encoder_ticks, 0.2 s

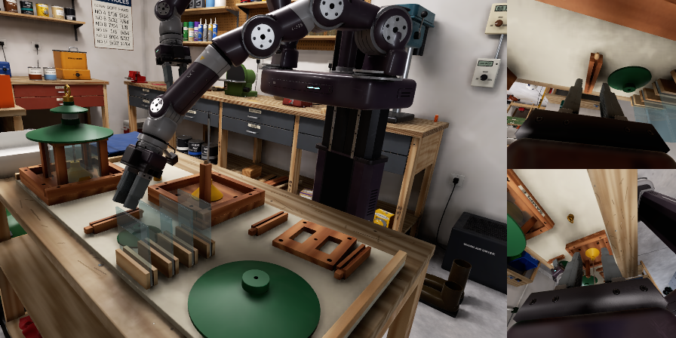R joints 24 12 37 97 24 45 -132, 390 -266 1089, 0 31 -95, -100 0 0, 36. L joints -27 77 27 34 -50 27 84, 627 -12 864, 50 14 -85, -26 97 0, 34. Torso joints 846. Base. Camera 810 690 1175, -58 -75 -31, -80 59 7
2320,2179,2466,3148,2318,2556,542,36,1742,2924,2356,2429,1476,2355,3007,34,846,0,0,2048

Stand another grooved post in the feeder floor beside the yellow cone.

2320,2180,2466,3148,2318,2557,542,36,1743,2934,2352,2422,1475,2353,3007,34,846,0,0,2048
